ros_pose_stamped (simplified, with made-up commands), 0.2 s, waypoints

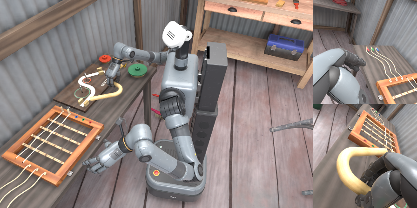R 454 -119 110, -1 0 -100, 45 89 0, 20, tips 16 29 123, 25 64 124, 6 65 124, -13 41 58. L 335 480 277, 70 -35 -63, -36 -93 12, 96, tips 17 13 122, 29 -106 123, 6 -107 125, -18 -107 121. Base. Camera 26 932 1077, 11 -68 -72, -99 -16 1
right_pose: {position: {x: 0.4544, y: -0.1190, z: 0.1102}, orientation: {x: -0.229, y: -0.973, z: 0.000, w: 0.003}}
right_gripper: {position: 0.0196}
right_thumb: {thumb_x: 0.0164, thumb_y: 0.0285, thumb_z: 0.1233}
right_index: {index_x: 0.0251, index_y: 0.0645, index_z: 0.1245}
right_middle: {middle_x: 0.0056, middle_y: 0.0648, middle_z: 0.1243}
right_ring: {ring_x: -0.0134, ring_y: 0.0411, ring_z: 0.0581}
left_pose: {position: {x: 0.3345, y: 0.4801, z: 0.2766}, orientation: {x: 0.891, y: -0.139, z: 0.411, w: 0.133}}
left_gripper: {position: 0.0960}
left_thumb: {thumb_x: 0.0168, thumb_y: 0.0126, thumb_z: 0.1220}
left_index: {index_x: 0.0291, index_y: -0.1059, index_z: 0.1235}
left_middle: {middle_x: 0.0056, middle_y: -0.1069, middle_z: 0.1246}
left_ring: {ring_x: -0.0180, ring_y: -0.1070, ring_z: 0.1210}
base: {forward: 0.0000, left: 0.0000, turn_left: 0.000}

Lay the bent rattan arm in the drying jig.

right_pose: {position: {x: 0.4864, y: -0.1290, z: 0.1252}, orientation: {x: -0.436, y: -0.900, z: 0.001, w: 0.002}}
right_gripper: {position: 0.0053}
right_thumb: {thumb_x: 0.0198, thumb_y: 0.0554, thumb_z: 0.1136}
right_index: {index_x: 0.0242, index_y: 0.0502, index_z: 0.1198}
right_middle: {middle_x: 0.0056, middle_y: 0.0510, middle_z: 0.1184}
right_ring: {ring_x: -0.0132, ring_y: 0.0414, ring_z: 0.0576}
left_pose: {position: {x: 0.3338, y: 0.4790, z: 0.2768}, orientation: {x: 0.891, y: -0.139, z: 0.411, w: 0.133}}
